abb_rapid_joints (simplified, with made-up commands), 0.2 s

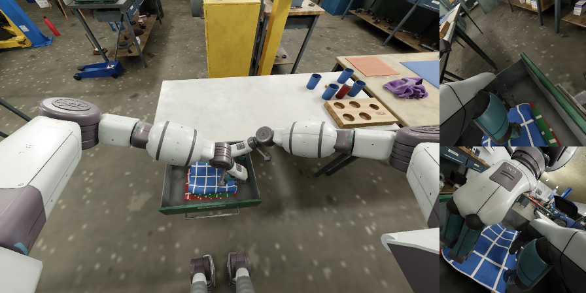R joints 79 51 -98 99 123 -30 -80, 552 -94 712, 1 25 -97, 0 97 25, 38, tips 21 28 153, 30 86 155, 6 87 155. L joints 94 22 -116 111 56 -45 11, 436 -91 711, 0 26 -97, 0 97 26, 37, tips 21 -29 153, 30 -87 154, 6 -84 154. Torso joints 491. Base. Camera 179 -7 1443, 55 -5 -84, -9 -100 0
T_ROB_R: MoveAbsJ [79.4,51.1,-97.7,98.7,123.2,-29.8,-80.1], v10, fine, tool0;
T_ROB_R: g_MoveTo 37.8;
T_ROB_R: Set_thumb [21.4,28.1,153.2];
T_ROB_R: Set_index [29.7,86.0,154.8];
T_ROB_R: Set_middle [5.9,86.6,154.6];
T_ROB_L: MoveAbsJ [94.0,22.4,-116.3,110.8,56.3,-45.1,10.9], v10, fine, tool0;
T_ROB_L: g_MoveTo 36.5;
T_ROB_L: Set_thumb [21.3,-28.6,152.9];
T_ROB_L: Set_index [29.9,-87.4,154.3];
T_ROB_L: Set_middle [5.6,-83.6,153.8];
Set_torso [490.7];
Set_base [0.0,0.0,0.0];

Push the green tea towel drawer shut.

T_ROB_R: MoveAbsJ [79.3,51.3,-97.6,98.7,123.2,-30.0,-80.2], v10, fine, tool0;
T_ROB_R: g_MoveTo 41.2;
T_ROB_R: Set_thumb [21.3,26.8,153.1];
T_ROB_R: Set_index [29.8,88.2,154.3];
T_ROB_R: Set_middle [5.9,88.3,154.7];
T_ROB_L: MoveAbsJ [94.0,22.1,-116.2,110.7,56.4,-45.2,10.9], v20, fine, tool0;
T_ROB_L: g_MoveTo 41.2;
T_ROB_L: Set_thumb [21.3,-26.2,152.9];
T_ROB_L: Set_index [29.9,-88.7,154.8];
T_ROB_L: Set_middle [5.7,-89.1,154.6];
